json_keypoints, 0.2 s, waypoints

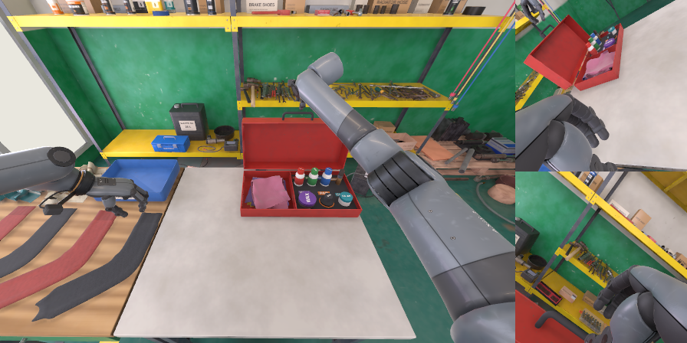R 863 -166 1163, 31 1 -95, 95 0 31, 31, tips 17 24 123, 26 71 125, 6 71 125, -13 40 67. L 493 385 977, 0 0 -100, -54 84 0, 30, tips 17 -23 124, 26 -70 124, 6 -70 124, -13 -40 67. Base. Head 0 42. Camera 134 0 1461, 74 0 -67, 0 -100 0
{"right": {"points": [825.5, -166.9, 1276.7, 838.8, -165.8, 1154.7, 887.0, -166.0, 1170.5], "thumb": [17.0, 24.0, 123.2], "index": [25.8, 71.5, 124.6], "middle": [5.6, 71.0, 124.6], "ring": [-13.1, 40.3, 67.0]}, "left": {"points": [492.9, 384.7, 1097.5, 479.3, 406.2, 977.5, 506.2, 363.9, 977.4], "thumb": [16.8, -23.4, 123.7], "index": [25.6, -69.7, 124.3], "middle": [5.6, -70.2, 124.4], "ring": [-13.1, -40.2, 66.6]}, "base": [0.0, 0.0, 0.000], "head": [0.001, 0.734]}

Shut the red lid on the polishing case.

{"right": {"points": [824.7, -166.8, 1267.4, 840.4, -165.7, 1146.3, 883.8, -165.8, 1160.5], "thumb": [17.0, 28.0, 122.2], "index": [25.8, 69.5, 123.6], "middle": [5.6, 68.0, 123.6], "ring": [-13.1, 40.3, 66.2]}, "left": {"points": [492.9, 384.6, 1097.5, 479.4, 406.0, 977.6, 506.2, 363.9, 977.4], "thumb": [16.9, -23.4, 123.4], "index": [25.7, -69.6, 124.3], "middle": [5.6, -70.5, 124.3], "ring": [-13.4, -40.0, 66.2]}, "base": [0.3, 0.0, 0.001], "head": [-0.001, 0.734]}
